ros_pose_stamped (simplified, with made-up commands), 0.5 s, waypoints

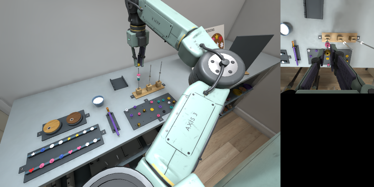R 694 -270 226, 0 0 -100, 2 -100 0, 14. Base. Head -28 45. Camera 228 -38 525, 63 -33 -71, -46 -89 0
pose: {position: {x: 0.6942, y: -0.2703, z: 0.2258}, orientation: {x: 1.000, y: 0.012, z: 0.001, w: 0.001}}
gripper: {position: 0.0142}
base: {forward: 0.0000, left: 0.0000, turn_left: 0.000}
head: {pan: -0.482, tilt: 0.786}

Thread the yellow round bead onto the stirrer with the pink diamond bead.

pose: {position: {x: 0.6951, y: -0.2702, z: 0.1871}, orientation: {x: 1.000, y: 0.012, z: 0.002, w: 0.000}}
gripper: {position: 0.0095}
base: {forward: -0.0001, left: -0.0002, turn_left: 0.000}
